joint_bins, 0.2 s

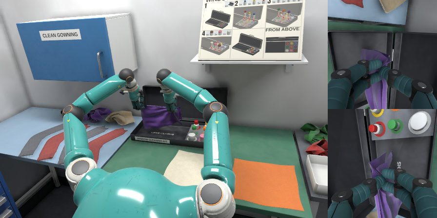R joints 149 30 -75 59 84 -94 -119, 650 56 183, 47 1 -88, -88 1 -47, 0, tips 0 -4 142, 12 7 145, -12 6 144. L joints 139 74 -70 86 -92 92 43, 653 243 183, 48 -1 -88, 88 -1 48, 0, tips 0 4 142, 12 -9 145, -12 -7 145. Torso joints 264. Base. Camera -415 -303 698, 85 33 -42, 33 -94 -8

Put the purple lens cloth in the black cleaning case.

125 124 126 116 121 136 120 0 128 128 128 128 128 128 128 128 128 124 123 127 117 122 119 122 0 128 128 128 128 128 128 128 128 128 128 128 128 128
